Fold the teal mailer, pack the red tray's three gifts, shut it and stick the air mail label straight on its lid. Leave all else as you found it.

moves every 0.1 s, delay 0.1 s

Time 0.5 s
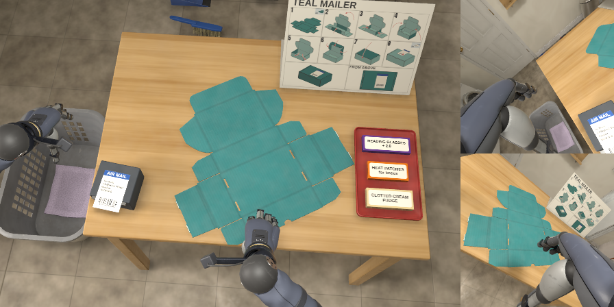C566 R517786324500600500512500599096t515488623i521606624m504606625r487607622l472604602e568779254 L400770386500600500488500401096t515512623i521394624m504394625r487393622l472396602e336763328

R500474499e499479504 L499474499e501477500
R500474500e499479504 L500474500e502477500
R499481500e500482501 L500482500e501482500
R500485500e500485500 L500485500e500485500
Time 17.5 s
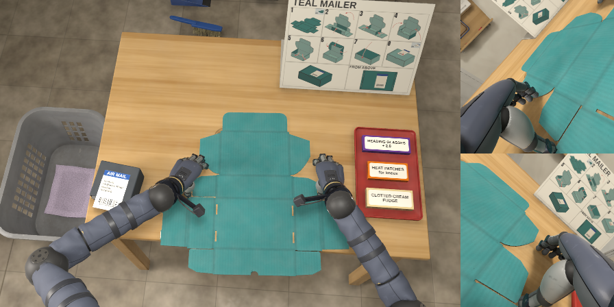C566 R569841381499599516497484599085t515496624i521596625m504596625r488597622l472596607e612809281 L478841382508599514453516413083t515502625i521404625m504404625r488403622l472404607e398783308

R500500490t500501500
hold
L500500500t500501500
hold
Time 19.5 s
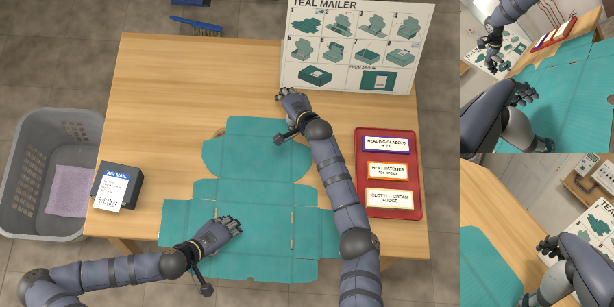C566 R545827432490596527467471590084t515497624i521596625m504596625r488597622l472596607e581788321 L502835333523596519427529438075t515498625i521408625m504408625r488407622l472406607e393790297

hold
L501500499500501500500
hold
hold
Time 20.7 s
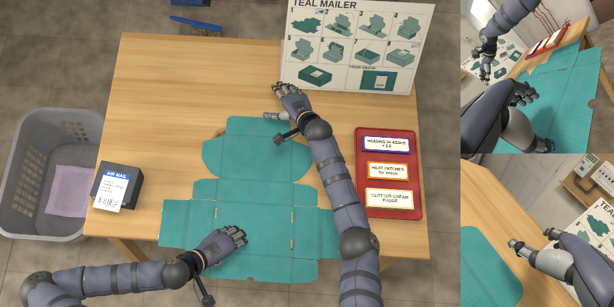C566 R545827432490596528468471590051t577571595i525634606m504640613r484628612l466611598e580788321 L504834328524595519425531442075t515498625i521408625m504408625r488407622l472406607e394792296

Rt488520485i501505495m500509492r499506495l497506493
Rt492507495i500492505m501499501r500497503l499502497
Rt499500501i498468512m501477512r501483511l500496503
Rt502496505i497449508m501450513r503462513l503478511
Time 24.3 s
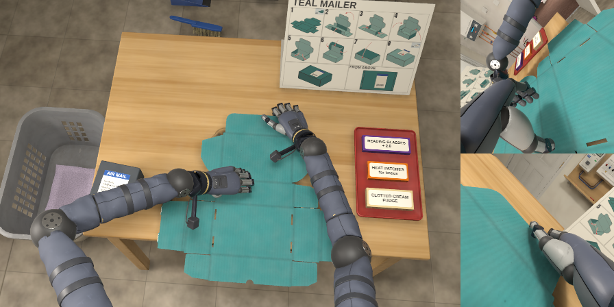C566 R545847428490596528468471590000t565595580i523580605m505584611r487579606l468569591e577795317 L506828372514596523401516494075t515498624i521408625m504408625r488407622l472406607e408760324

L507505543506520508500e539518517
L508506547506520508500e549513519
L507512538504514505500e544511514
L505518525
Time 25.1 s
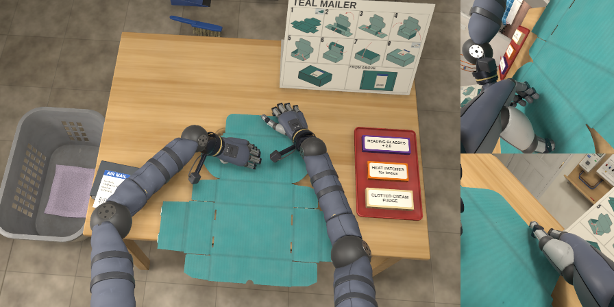C566 R545847428490596528468471590000t565595580i523580605m505584611r487579606l468569591e577795317 L510838396511596527403504525075t515498624i521408625m504408625r488407622l472406607e435773333

L500517500
L499518500
L498517500
L498515501
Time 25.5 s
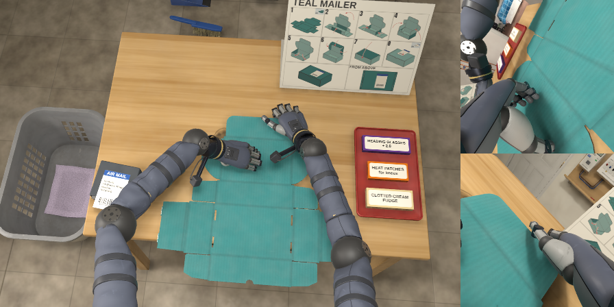C566 R545847427491596527468471590000t565595580i523580606m505584611r487579606l468569591e577795317 L511842396511595528403504525076t514500624i521409625m504408625r488407622l472406607e438776332

Lt502498501
Ri501501499 Lt502497501i501498501
R500499501
R503494495i501501498 L497515501t503497501
R506489487e526510487
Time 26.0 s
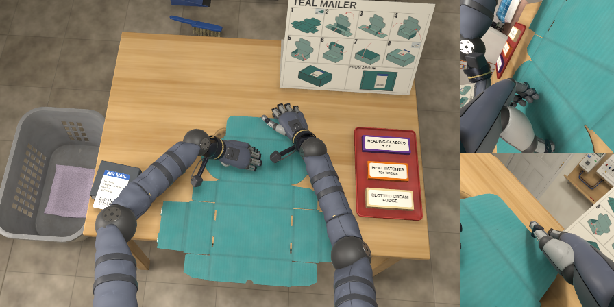C566 R545846427491596528468471590000t565595580i523580606m505584611r487579606l468569591e577795317 L511842396510595528403503525076t514500624i521409626m504408625r488407622l472406607e438776332

R505487485
R502487486 Lt502495501m500501500
R500487485i499497499 Lt502488500i499504500m500503500
R500488482 Lt502479500i499508500m500506500
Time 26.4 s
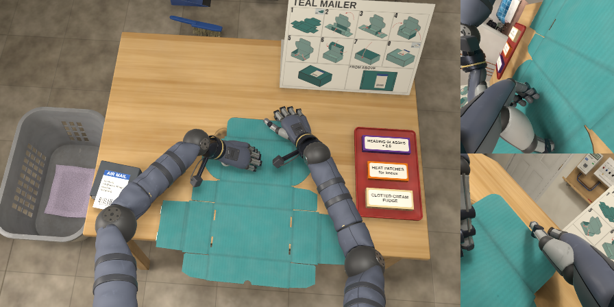C566 R546841421491596528468471590000t565595580i524583605m505584611r487579606l468569591e586799312 L511842396510595528403503525075t514499625i521408626m504408625r488407622l472406607e438776332

R499491478500501501500i499496499 Lt502477499i499511500
R499495475 Lt502483500i500510500m500502500
R497501474 L499515501499501499500t502490500i501506500m500499500
R498506474i500497498 Lt503498500i501503500m500497500
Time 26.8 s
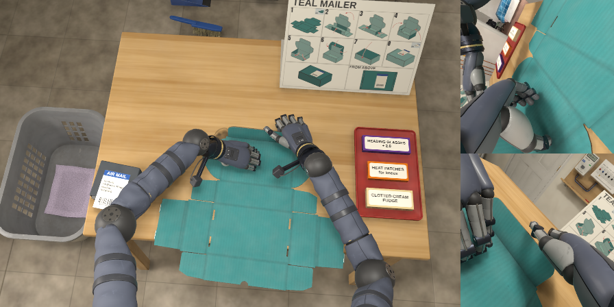C566 R545836411491596528469470590000t565595580i523582605m505584611r487579606l468569591e593804305 L511842397510595528403503525063t512490624i520410626m504413625r488407622l472406607e438776332

R498513477i500496498 Lt503501500i501501500
R498517481 Lt503502500m500497500
R499514489 Lt503503501i501499500
Lt503504501
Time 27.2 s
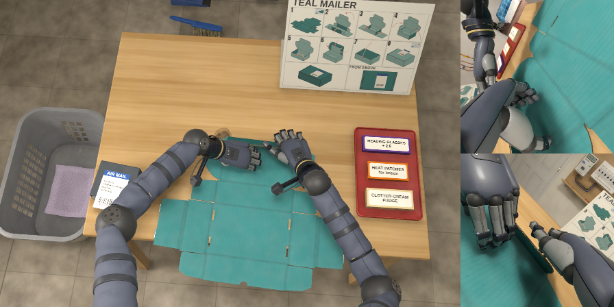C566 R544839400490595528469470590000t565595580i523581604m505584611r487579606l468569591e596809296 L511842397510595528403503525065t512491624i520411625m504410625r488407622l472406607e438776332

Ri501496500 Li501498500
Lt503504500m500499500
Lt503505500
R500503503i500497500 Li501497500
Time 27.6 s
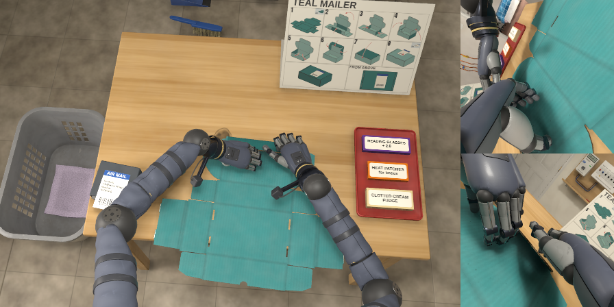C566 R544840399490595528469470590000t565595580i523580604m505584611r487579606l468569591e597810295 L511842396510595528403503525066t512492624i520412625m504409625r488407622l472406607e438776332

R501497512
R502490523
R502491530i500499501
R501498533i500500501
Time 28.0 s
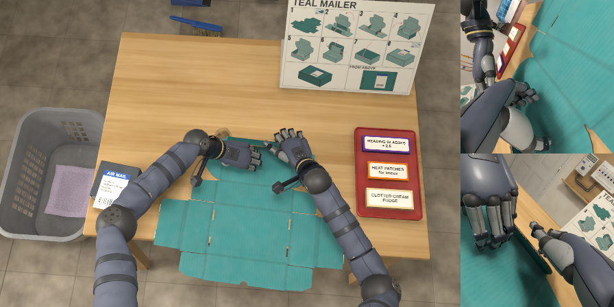C566 R545838403490595528469470590000t565595580i523578604m505584611r487579606l468569591e596808299 L511842396510595528403503525066t512492624i520412625m504409625r488407622l472406607e438776332

R501506532
R502510530i500501501
R502504525i500502500
R501492520
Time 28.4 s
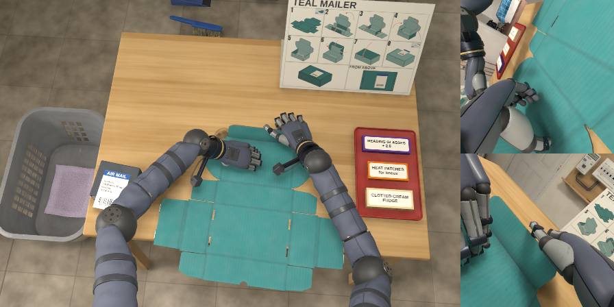C566 R546838416490596528469471590000t565595580i523578605m505584611r487579606l468569591e589802308 L511842396510595528403503525066t512492624i520412625m504409625r488407622l472406607e438776332

R500479513500502500500
R499471508500503500500
R499464505500504500500
R499463503499505500500
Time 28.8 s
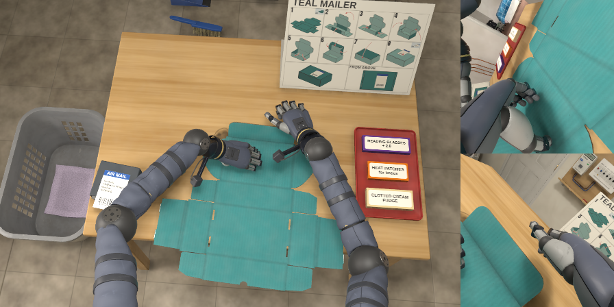C566 R546830422491595528471470591000t565595580i523580605m505584611r487579606l468569591e587797313 L511842397510595528403503525066t512492624i520412625m504409625r488407622l472406607e438776332

R499475502
hold
R500502503
R500503503500500500500
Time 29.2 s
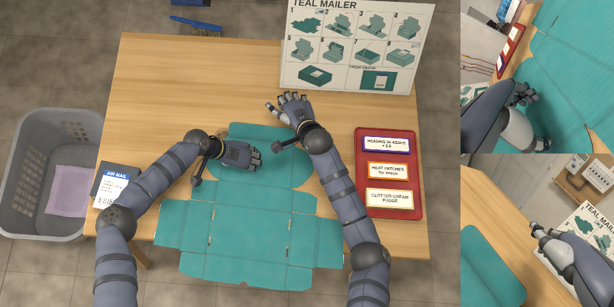C566 R546818421492596528475471592000t565595580i523580605m505584611r487579606l468569591e588794315 L511842396510595528403503525067t512492624i520412625m504409625r488407622l472406607e438776332

hold
hold
Rt506493505i499502505m500501501
Rt512467521i499510515m500504505r500503504l500501502
Rt498436539i498519519m500511510r500511511l502509510
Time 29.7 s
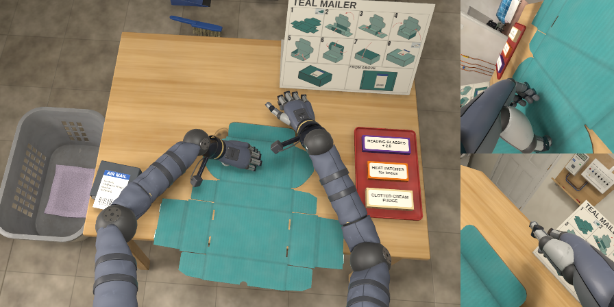C566 R546818422492596528475470592000t566594581i523581606m505584611r487579606l468569591e588794315 L511842397510595528403503525066t512492624i520412625m504409625r488407622l472406607e438776332

Rt463413540i499521513m499517512r501519514l503525513
Rt441421524i499511505m499517509r501523511l503531509
Rt450453508r501514505l502525501
Rt474477497i499502499l501511497
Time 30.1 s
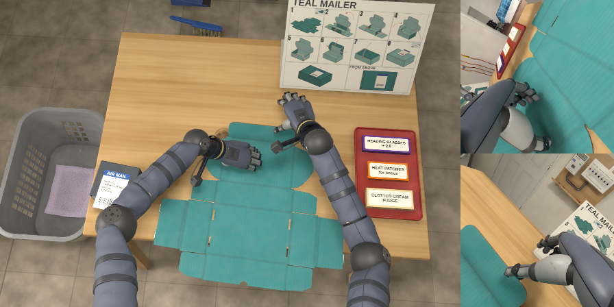C566 R546818422492596528475470592077t543511626i522604625m504602624r487598621l471593605e588794315 L511842397510595528403503525066t512492624i520412625m504409625r488407622l472406607e438776332

Rt491492497i500503499r500503500
Rl501501500
Ri500501500l501501500
hold
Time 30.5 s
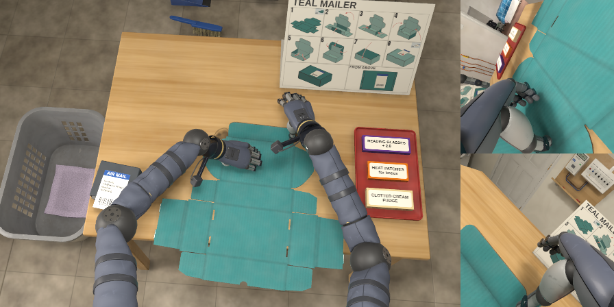C566 R546818422492596528475470592096t516489623i521606624m504606626r487607622l471604602e588794315 L511842397510595528403503525066t512492624i520412625m504409625r488407622l472406607e438776332

Rt500499500
hold
hold
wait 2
R496504476502496501500t500513502i500489502m500493500r500492500l500495503e520514483 L497505501t503506500i501496500
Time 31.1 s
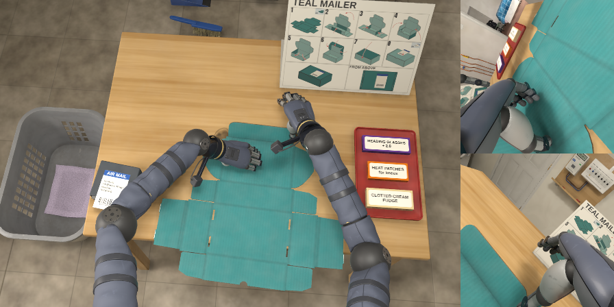C566 R546818422492596528475470592096t515487623i521606624m504606626r487607622l472605602e588794315 L511842397510595528403503525066t512492624i520412625m504409625r488407622l472406607e438776332

R493506449504492503500t500517502i500485502m500488500r500488500l500491505e536527464 L497496499m500499500r500499500l500499500
R493508437505491504500t500516501i500486501m500489500r500489500e537529454 L497489489497499500500t503508500i500496500m500498500r500498500
R493506435506491504500t500511500i500491499m500489500r500489500l501490504e533523453 L496485477496498500500t501505500i500497500l500499499
R492506434506490504500t500503500i500492500m500488500r500488500l501489503 L493491466494497501500m500498500e471488495
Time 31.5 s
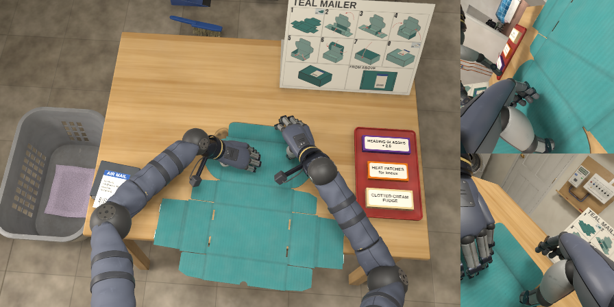C566 R542821401485593534467463587073t515504625i521590626m504595626r487595622l472596607e599803302 L510839394509596525403503524076t515498624i521408625m504407625r488406622l472406608e434775332

R491506436505490504500t500504500i500497500m500494500 L492498459492496501500e470489493
R492506437504491505500i500497500m500495500r500495500 L493500457491495501500e472491492
R492505436504491505500t500505500m500500499 L493500456491495502500e475493491
R492506435505490504500t501520498i500491499m500495499 L492500455491496502500e478492492
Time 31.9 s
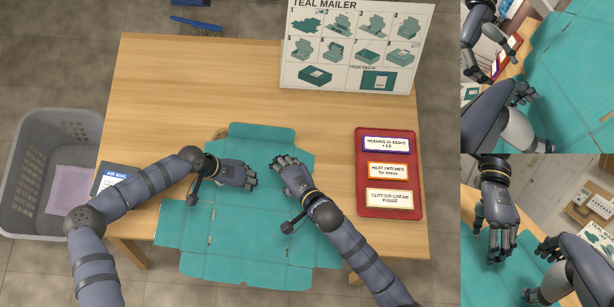C566 R538823374475589538458454578062t515509625i521585626m504586626r488585622l473586609e611810281 L506838375506599515402503517079t515500624i521406625m504406625r488406622l473408608e422770330

R492507436506490504500t500505500i500497500m500498500 L492500457491496502500e480491492
R492508437505490504500t499496500i500501500 L493503460491496502500e483494492
R492507437505490504500 L494505465493497501500e487497493
R492505437505491504500 L497509479495498501500
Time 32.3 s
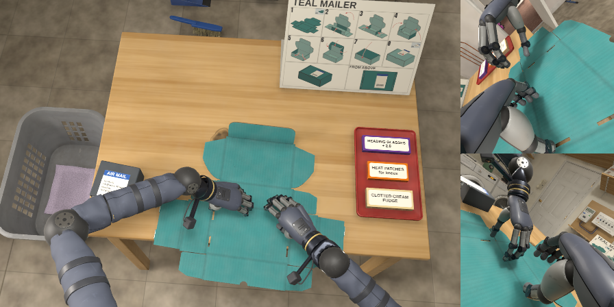C566 R534825346464584541450445567054t515514625i521582626m504584625r488585622l473586609e621809259 L503838357502600503401502511079t515500624i521406625m504406625r488406622l473408608e413766326

R492503437505491504500 L499513492
R492506438505491504500 L500515499
R492512441505491504500 L500515500
R493519448505491504500 L499513500
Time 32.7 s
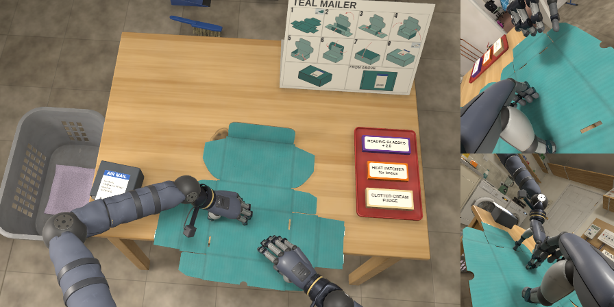C566 R530827318453577543445437555059t514510625i521584625m504584625r488585622l473586609e626803237 L503842353502600500400502509080t516502624i521406625m504407625r488406622l473408608e411768325

R494524458505492503500 Lt499497501
R497517478503495502500
R499506494 Lt499496501
Lt499495501m499497502
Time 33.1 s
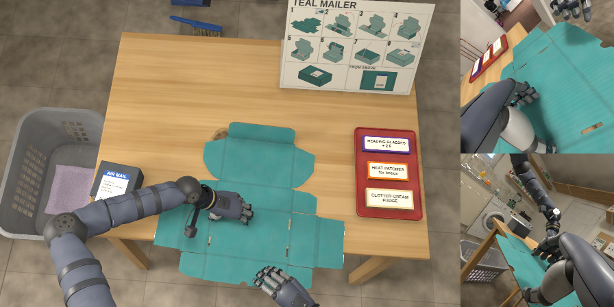C566 R527834303446572543443431545059t514510625i521584625m504584625r488585622l473586609e627797225 L503842353501600500400501509081t516503624i521406625m504408624r488406622l473408608e412768325

hold
Lt498494501
Lm499496501
R500501503 Lm499496501
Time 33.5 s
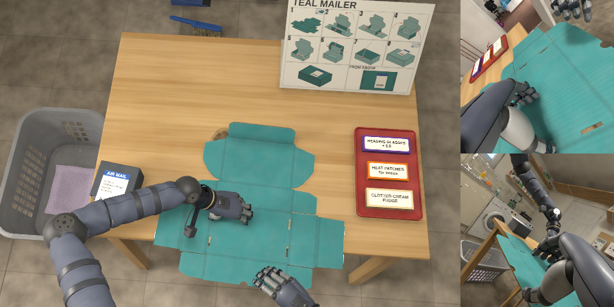C566 R527834303446573543443431545059t514510625i521584625m504584625r488585622l473586609e628797225 L503842353502600500400502509081t516502624i521406625m504407625r488406622l473408608e412768325

R500501505 Lt498493500
hold
Lm499495501
Lt498493501m499496502
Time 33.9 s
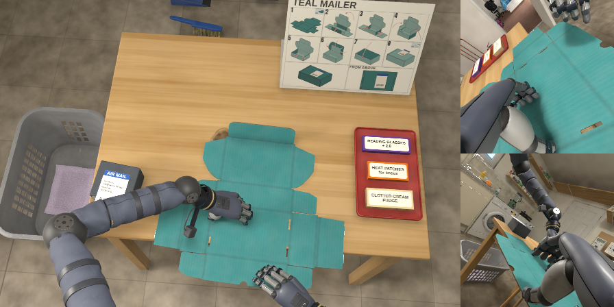C566 R527834304447573543443431545059t514510625i521584625m504584625r488585622l473586609e628797226 L503842353502600500400502509080t515502624i521406625m504407625r488406622l473408608e412768325

Lm499496502
R500505502 Lt498492501
R499517502 Lm499495502
R498526503 Lt498492501
R498526506 Lm499495501
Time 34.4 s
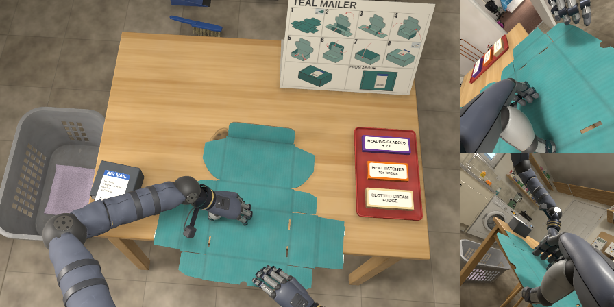C566 R527837304447573543443431545059t514510625i521584625m504584625r488585622l473586609e627798226 L502842353502600500400502509080t515501624i521406625m504407625r488406622l473408608e411768325

R499520509
R500511511 Lt498492501
R500505513
R501501512
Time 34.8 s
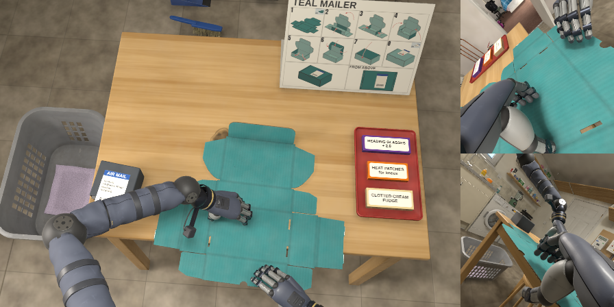C566 R526846307446573543443431545059t514510625i521584625m504584625r488585622l473586609e624802229 L502842353502600500400502509080t515501624i521406625m504406625r488406622l473408608e411768325

R501497510 Lt498492501
R501488506
R499482503
R498482501500499501500t500501500
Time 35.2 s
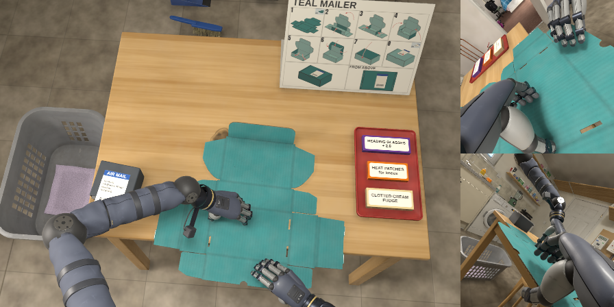C566 R527844310447573543443432546060t515509625i521584625m504584625r488585622l473586609e625803232 L502842353502600500400502509079t515501625i521406625m504406625r488406622l473408608e411768325

R498481502501497502500 Lt498491500
R496474507502496503500t499503500
R494468514503495503500t498504500 Lt497492500
R493469520503494504500t498507500
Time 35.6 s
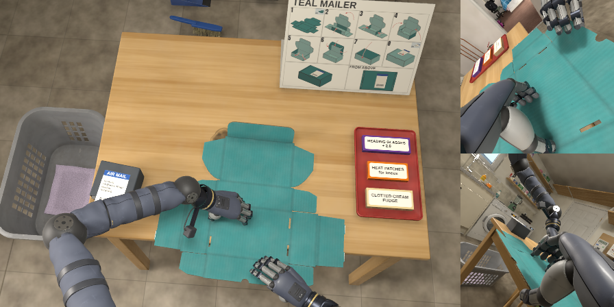C566 R525834311443571542444429543064t516505624i521584625m504584625r488585622l473586609e628800235 L502842353502600500400502509079t516500624i521406625m503406625r488406622l473408608e411768325

R494475526502493504500t498509500
R495482531502493504500t498510500
R498489533502494503500t498511500 Lm501496501
R501496533502495502500t497511500
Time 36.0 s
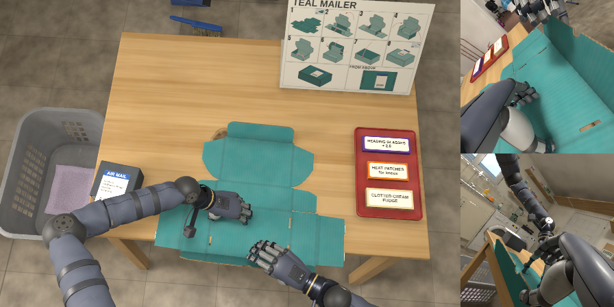C566 R523823320436566539444425535063t517505624i521584625m504584625r488585622l473586609e633796252 L502842353502600500400502509079t515500624i521406625m503406625r488406622l473408608e411768325

R504501531501497501500 Lt497493501
R508505526500500500500t495508499
R511509522
R514512519t493503499
